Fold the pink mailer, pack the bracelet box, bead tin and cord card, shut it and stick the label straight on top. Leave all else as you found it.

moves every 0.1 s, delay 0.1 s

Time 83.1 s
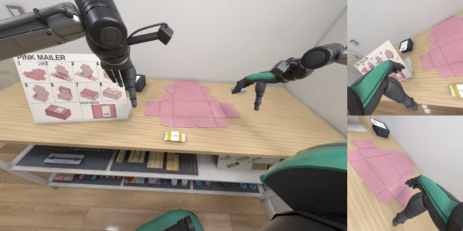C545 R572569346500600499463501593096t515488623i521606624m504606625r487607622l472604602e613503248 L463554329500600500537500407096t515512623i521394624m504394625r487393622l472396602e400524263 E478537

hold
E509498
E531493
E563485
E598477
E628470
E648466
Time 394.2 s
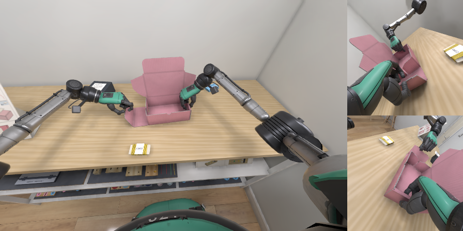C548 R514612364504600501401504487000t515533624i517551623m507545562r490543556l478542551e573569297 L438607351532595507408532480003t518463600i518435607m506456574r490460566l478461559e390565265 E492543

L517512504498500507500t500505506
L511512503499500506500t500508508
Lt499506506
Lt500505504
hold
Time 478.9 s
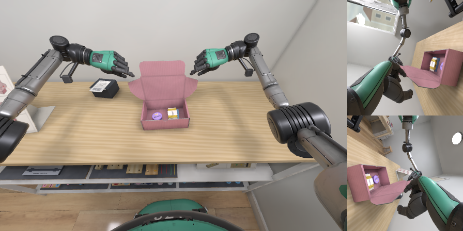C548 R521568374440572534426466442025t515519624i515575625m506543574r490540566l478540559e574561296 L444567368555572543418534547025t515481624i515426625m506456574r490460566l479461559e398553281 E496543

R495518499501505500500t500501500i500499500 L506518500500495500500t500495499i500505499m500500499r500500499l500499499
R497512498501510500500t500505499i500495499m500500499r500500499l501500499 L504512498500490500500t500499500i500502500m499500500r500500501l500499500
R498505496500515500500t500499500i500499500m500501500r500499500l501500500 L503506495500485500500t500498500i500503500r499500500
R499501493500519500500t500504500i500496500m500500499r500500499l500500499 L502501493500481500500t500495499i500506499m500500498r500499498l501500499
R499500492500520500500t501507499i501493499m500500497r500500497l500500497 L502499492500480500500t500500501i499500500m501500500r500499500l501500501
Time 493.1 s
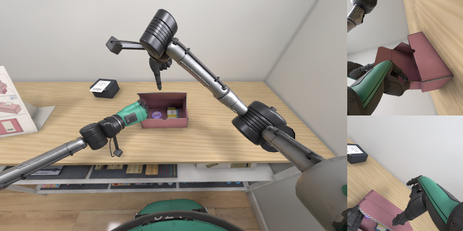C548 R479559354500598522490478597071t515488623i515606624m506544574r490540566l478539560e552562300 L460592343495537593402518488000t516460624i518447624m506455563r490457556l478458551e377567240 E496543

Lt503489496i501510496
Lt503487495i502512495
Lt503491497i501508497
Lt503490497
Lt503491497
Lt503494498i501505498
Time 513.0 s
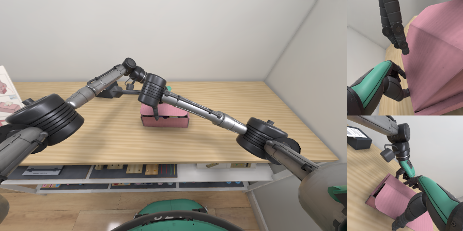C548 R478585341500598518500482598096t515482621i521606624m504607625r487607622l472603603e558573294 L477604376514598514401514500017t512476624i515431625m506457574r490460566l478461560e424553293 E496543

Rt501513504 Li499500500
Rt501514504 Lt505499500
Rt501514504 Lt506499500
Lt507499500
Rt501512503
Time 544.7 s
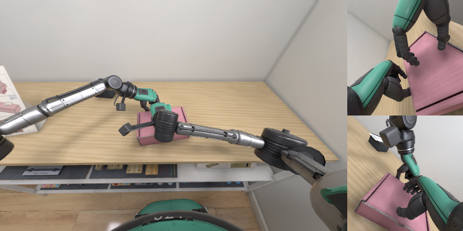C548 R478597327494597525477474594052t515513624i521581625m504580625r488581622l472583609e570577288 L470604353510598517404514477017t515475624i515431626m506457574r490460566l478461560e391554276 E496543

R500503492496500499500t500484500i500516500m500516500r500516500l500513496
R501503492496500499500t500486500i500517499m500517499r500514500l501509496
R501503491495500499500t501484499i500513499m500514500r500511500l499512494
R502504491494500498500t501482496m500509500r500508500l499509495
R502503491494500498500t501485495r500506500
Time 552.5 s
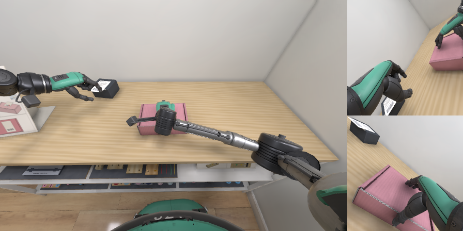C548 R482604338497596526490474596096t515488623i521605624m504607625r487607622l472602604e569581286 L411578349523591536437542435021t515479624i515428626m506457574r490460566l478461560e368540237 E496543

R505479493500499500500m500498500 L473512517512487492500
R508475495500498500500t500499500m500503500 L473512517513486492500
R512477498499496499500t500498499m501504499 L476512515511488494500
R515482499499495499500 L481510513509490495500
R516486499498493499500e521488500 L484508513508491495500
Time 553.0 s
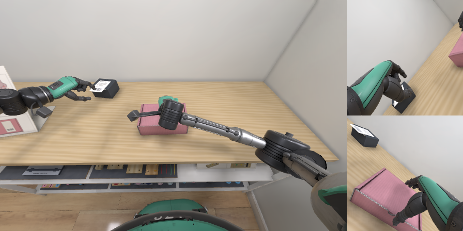C548 R486595335497597525487475596096t515488623i521605624m504606626r487607622l472602604e572579286 L399583358523579557456561434021t515478624i515428626m506457574r490460566l478461560e368543234 E496543

R523487500498489498500 L481509514510489494500
R530486500497485497500 L477511516512488493500
R535487500496482496500 L472514516512486492500i500501500e523563499
R536489499494482496500 L472513518513486492500e531565504
R536492500493482496500 L474514518512486492500e538562509
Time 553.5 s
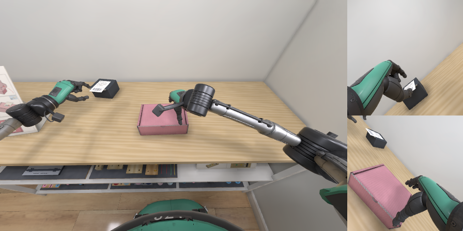C548 R499588335497598520464480591096t515488623i521605624m504606625r487607622l472602603e588571283 L388588366519565574476576440021t515478624i515428626m506457574r490460566l478461560e373563234 E496543

R535495500493483497500 L477515519512487493500e543555516
R536496500494482497500 L484518519509490495500e543543522
R537498498496482497500 L491521519506493497500e539531526
R539497498499481498500 L498523519e534520529
R538498497500482499500 L502525519
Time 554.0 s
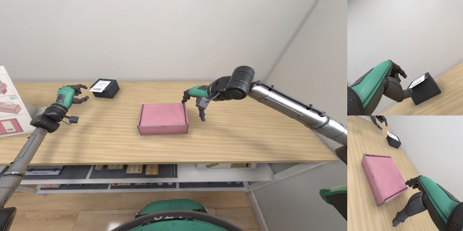C548 R517586334498599510437491577096t515488623i521605624m504606625r487607622l472602603e605560273 L379596376511551585494586449020t515478624i515429626m506457574r490460566l478461560e392587242 E496543

R528498498501487500500 L503518514501500500500
R512499499500494500500 L502508506
hold
hold
R500500500
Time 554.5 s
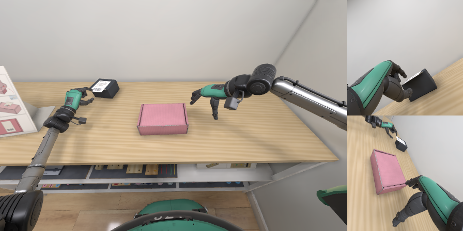C548 R526585334497599510426491567096t515488623i521605624m504606625r487607622l472603603e613553264 L379603380511550586494587450020t515478624i515429626m506457574r490460566l478461560e400590251 E496543

L501499503
L502500510
L502500516
L502500518
L502500516
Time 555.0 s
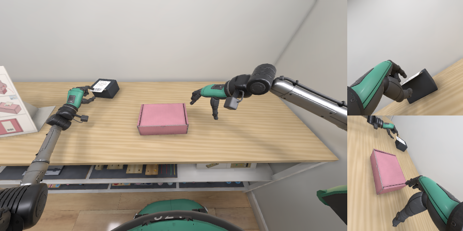C548 R526586334497599510426491567096t515488623i521605624m504606625r487607622l472603603e613553264 L380603384511550586494587450020t515478624i515429626m506457574r490460566l478461560e401589254 E496543

L502500514
L501499511
L501499507
hold
hold
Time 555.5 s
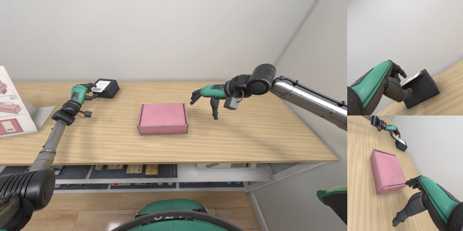C548 R526586334497599510426491567096t515488623i521605624m504606625r487607622l472603603e613553264 L380603390511550586494587450020t515478624i515429626m506457574r490460566l478461560e404585262 E496543

hold
Lt500496500i500506500
Lt500495500
Li500506500
Lt500496500i500507500
Lt500496500i500507500
Lt500496500i501507500
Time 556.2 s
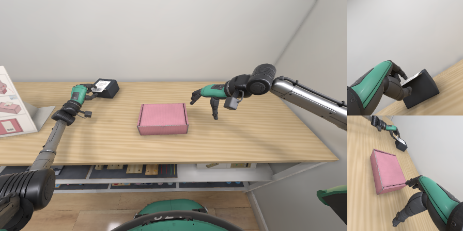C548 R526586334497599510426491567096t515488623i521605624m504606625r487607622l472603603e613553264 L380603390510550586494587450012t515473624i515436626m506457574r490460566l478461560e404585262 E496543

Lt500496500i501507500
Lt500496500i501507500
Lt499496500i500505500
Lt500496500i500501499
Lt500495500i500500499
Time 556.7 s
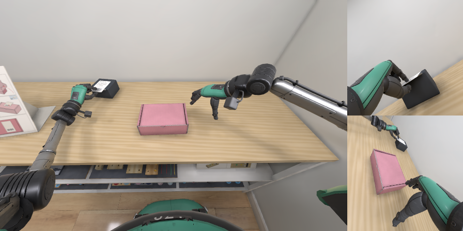C548 R526586334497599510426491567096t515488623i521605624m504606625r487607622l472603603e613553264 L380603390511550586494587450002t515467624i516444627m506457574r490460566l478461560e404585262 E496543

Lt500495500i500500499
Lt500495500i500499499
Lt500495500i500499499
Lt500494500i500499499
Lt500495498i501510497
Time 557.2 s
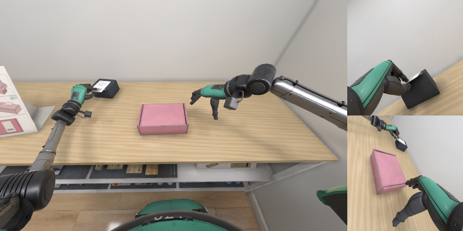C548 R526586334497599510426491567096t515488623i521605624m504606625r487607622l472603603e613553264 L380603390511550586494587450000t515462625i516445626m506457574r490460566l478461560e404585262 E496543

L500500501t501490496i503515495m500500497r500500497l501499498
Lt502485494i504520493
L500497500i503518493m500500497r500500497l501500497
L500492500m500500497r500500497l501500497
L500486501t501487495m500500497
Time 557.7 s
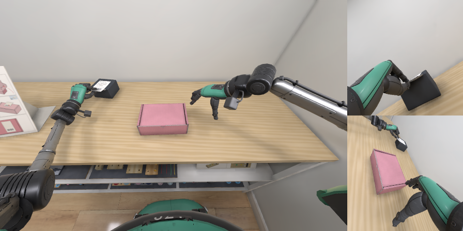C548 R526586334497599510426491567096t515488623i521605624m504606625r487607622l472603603e613553264 L380601390510550586494587451000t516460624i519449626m506456571r490460563l479461557e404585262 E496543

L501482502t500485494i499513494m500500497r500500497l500500498
L501478504t501485494i498510496m500500497r500500497l500500498
L501476507500500499500m500500497l500500498
L501474509500500497500t505489496i499508496m500500497r500499497l500499498e489489504
L500472510499500495500t506488496i499509496m500500497l500499498
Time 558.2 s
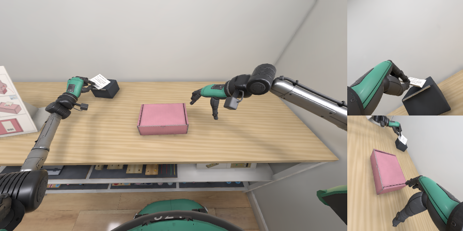C548 R526586334497599510426491567096t515488623i521605624m504606625r487607622l472603603e613553264 L381592392511550586495587450000t513460624i520452625m506456566r490460559l479461554e401584262 E496543

L500470511499500493500t506487495m500499498
L501470512499500492500t507486495i500507497m500499498r500499499l500499499
L501478508499500494500
L500489504500500497500t508485495r500498499l500499499
Lt509485495
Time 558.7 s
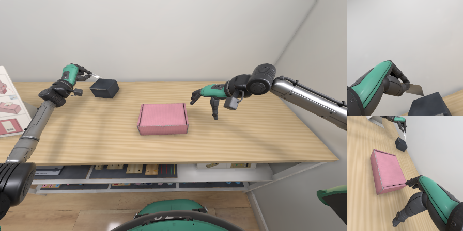C548 R526586334497599510426491567096t515488623i521605624m504606625r487607622l472603603e613553264 L381579397516550585504586448000t512461624i517453624m506455563r490459557l478459552e396577264 E496543

hold
Lt509484494
L506500496500500499500
L522500488500499498500
L537500479500498497500
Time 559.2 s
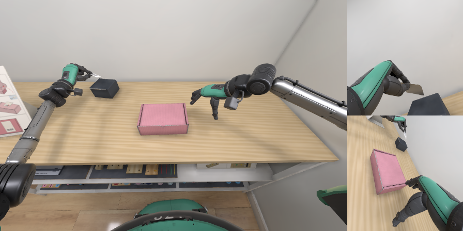C548 R526586334497599510426491567096t515488623i521605624m504606625r487607622l472603603e613553264 L383579396517550585505586449000t513461624i517453624m506455563r490457556l478458551e396577264 E496543

L544500475500498496500
L544498475500498496500
L544499476500498496500
L544499477500498496500e494505478
L544500477500499496500e498507482
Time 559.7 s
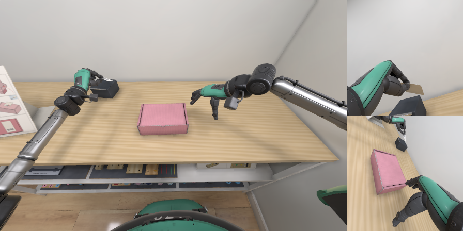C548 R526586334497599510426491567096t515488623i521605624m504606625r487607622l472603603e613553264 L404579384516549586513585449000t513461624i517453624m506455563r490457556l478458551e391583249 E496543

L544499477500499496500e501508484
L544499476500499496500e504509486
L544499476500498496500e507510488
L544500476500498496500e511512490
L544499477500498497500e514513491
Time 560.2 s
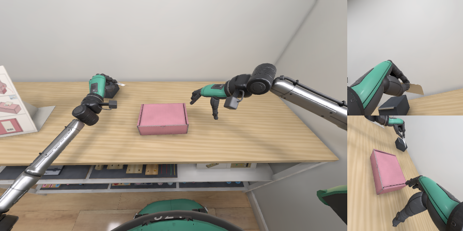C548 R526585334497599510426491567096t515488623i521605624m504606625r487607622l472603603e613553264 L426579373517548586520584450000t513461624i517453624m506455563r490457556l478458551e392587241 E496543

L544499477500498497500e516514492
L544499477500498496500e519515493
L544500476500499496500e521517493
L544499476499499496500e524517494
L544500477499498496500
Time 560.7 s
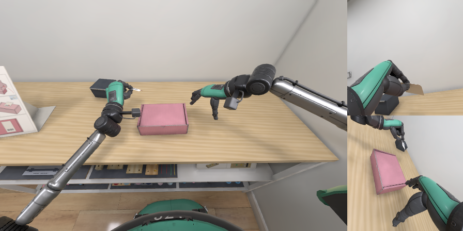C548 R526586334497599510426491567096t515488623i521605624m504606625r487607622l472603603e613552264 L448579361517547587527583450000t513461624i517453624m506455563r490457556l478458551e401594237 E496543

L544499477500498496500
L544500477500498496500
L544499476500498496500
L544499476500498496500
L544499476500499497500
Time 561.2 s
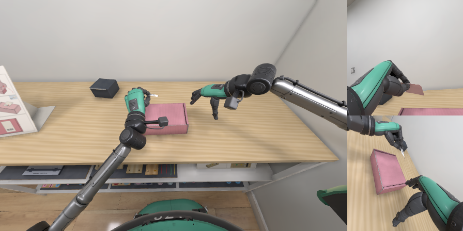C548 R526585334497599510426491567096t515488623i521605624m504606625r487607622l472603603e613553264 L470578349517546587535580451000t513461624i517453624m506455563r490457556l478458551e415602234 E496543

L544500477500499497500
L538499480500499497500e525505499
L522500488500499498500e513502501
Le502500502
hold
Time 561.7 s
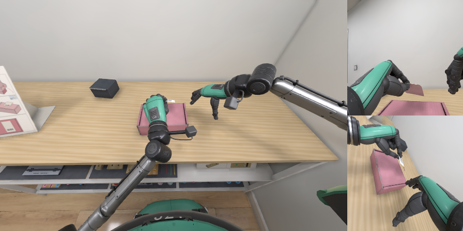C548 R526585334497599510426491567096t515488623i521605624m504606625r487607622l472603603e613553264 L486578340517545588539579452000t513461624i517453624m506455563r490457556l478458551e428606232 E496543

hold
hold
hold
hold
Ri499501500m500487500r500495501
Ri497501499m500461491r500473498l501486505
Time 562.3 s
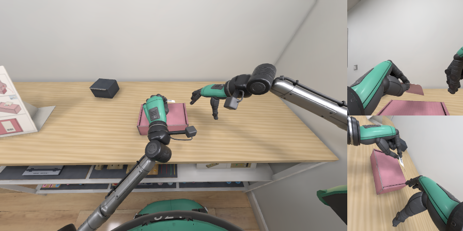C548 R526585334497599510426491567096t515488623i521605624m504606625r487607622l472603603e613553264 L486578340517545588539578452000t513461624i517453624m506455563r490457556l478458551e428606232 E496543

Ri495500499m501443468r501441478l505455501
Rm502453454r502442453l507438477
Rm502477460r503465448l505453452
Rl502483459
Rl501499480 Lt508485494i501506498
